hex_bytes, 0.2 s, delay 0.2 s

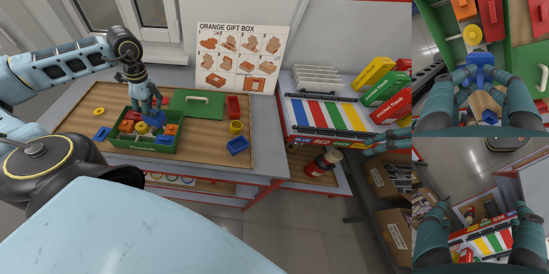R 481 345 169, 0 100 0, -84 0 54, 112, tips 19 -66 131, 19 66 131, -19 66 131, -19 -66 131. L -196 401 388, 0 100 -1, 38 1 93, 7, tips 18 11 130, 19 -12 130, -19 -12 130, -19 12 130. Base. Head 33 56. Camera 553, 0 83 56, 100 0 0

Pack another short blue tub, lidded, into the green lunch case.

80080080080080080000080080080080080080080080080080080080088378A7F38047FB7ABFFF800800800800800800800800800800800800800800800800800
